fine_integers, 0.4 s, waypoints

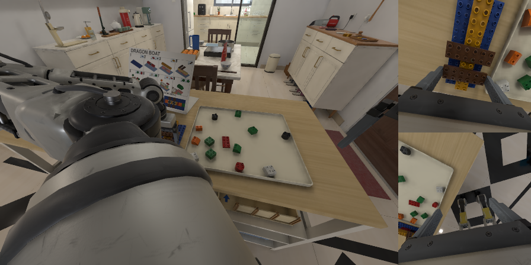R 402 26 263, 0 0 -100, 0 -100 0, 110. L 124 450 60, 0 0 -100, 78 -62 0, 95. Base. Head 62 44. Camera 79 72 450, 34 63 -70, 88 -47 0
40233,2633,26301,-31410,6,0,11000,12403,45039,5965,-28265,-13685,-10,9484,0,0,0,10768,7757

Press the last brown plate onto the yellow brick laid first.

40247,2665,26312,-31414,3,5,11000,12358,44952,4785,-28388,-13538,48,8488,1,-4,-5,10742,7754
